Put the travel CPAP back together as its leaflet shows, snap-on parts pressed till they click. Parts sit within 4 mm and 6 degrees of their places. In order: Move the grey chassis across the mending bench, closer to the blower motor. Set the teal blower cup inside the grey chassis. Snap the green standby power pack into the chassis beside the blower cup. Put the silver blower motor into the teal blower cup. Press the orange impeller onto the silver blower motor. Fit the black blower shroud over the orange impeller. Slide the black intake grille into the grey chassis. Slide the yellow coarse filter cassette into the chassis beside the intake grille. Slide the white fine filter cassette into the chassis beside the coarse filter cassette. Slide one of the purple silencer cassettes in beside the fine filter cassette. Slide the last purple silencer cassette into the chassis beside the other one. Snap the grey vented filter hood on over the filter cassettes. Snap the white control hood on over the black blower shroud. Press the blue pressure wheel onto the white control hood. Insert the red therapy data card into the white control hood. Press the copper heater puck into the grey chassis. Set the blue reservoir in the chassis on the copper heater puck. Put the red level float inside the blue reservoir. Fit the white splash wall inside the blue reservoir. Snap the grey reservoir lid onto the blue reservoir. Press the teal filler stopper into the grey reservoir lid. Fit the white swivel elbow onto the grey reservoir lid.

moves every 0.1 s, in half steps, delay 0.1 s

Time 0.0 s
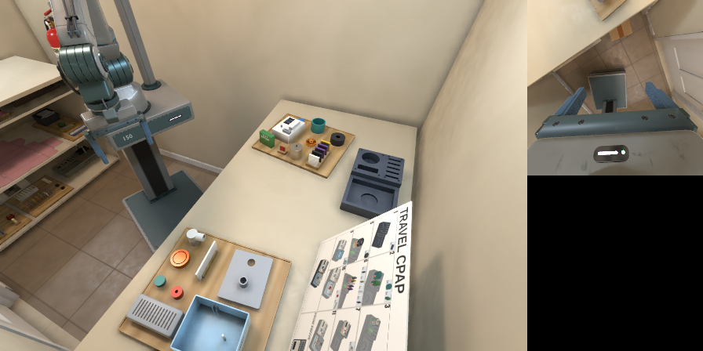C545 R401611384500600499424499435110e377505454

hold
B504500505
B514500517
B529501534
R505502497 B543502551
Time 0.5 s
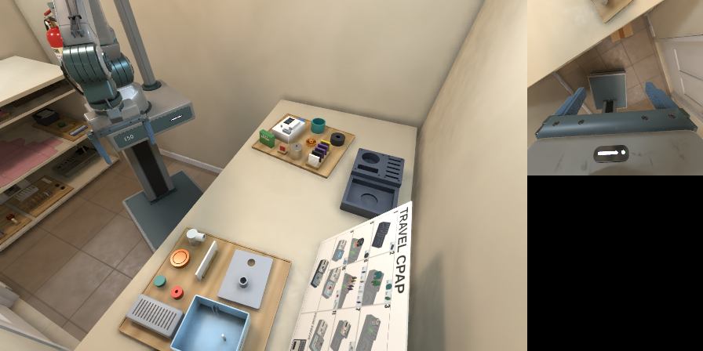C545 R403611384500600499425499434110e378505453

R506502500 B555503564
B561504571
B564504575
B563504573
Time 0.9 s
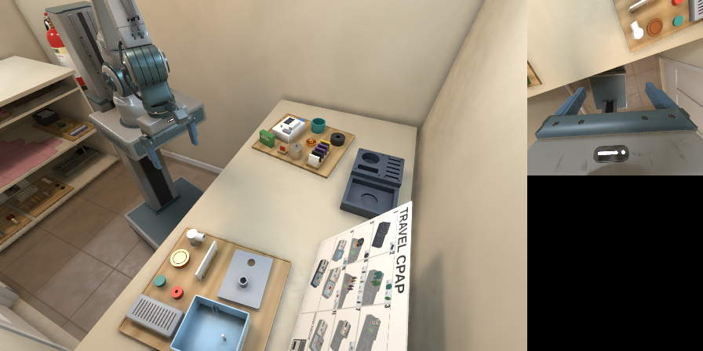C545 R441611380500600499439499421110e399505444

B558504567
B550503558
B538502543
B523501525
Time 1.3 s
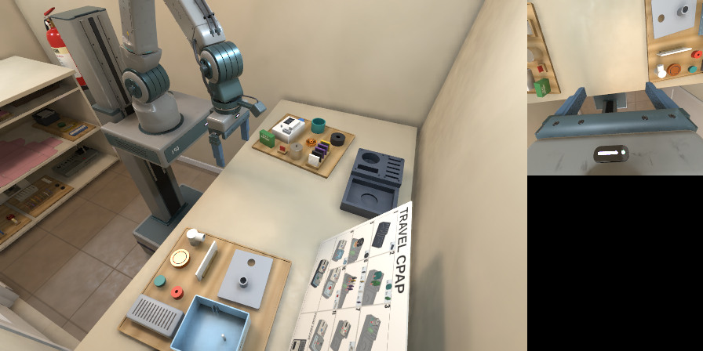C545 R476612383500600499455499411110e424505438

R496498499
R494498498
hold
hold
